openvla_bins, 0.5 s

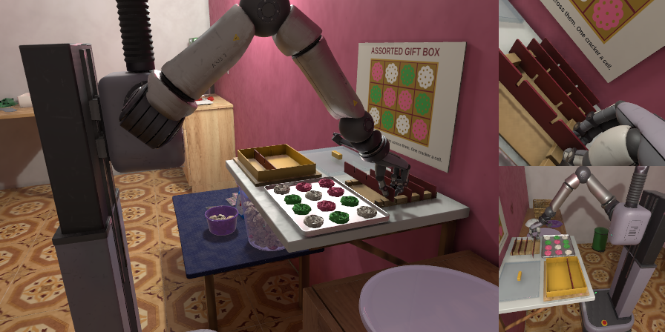R 325 59 857, 9 93 36, 96 -18 22, 6, tips 12 30 104, 20 48 105, 5 49 105, -8 34 52. Base. Camera 382, -4 -95 -32

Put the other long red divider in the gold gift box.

124 123 139 126 127 130 21 128 128 128 128 128 128 128 128 128 128 128 129 128 128 128
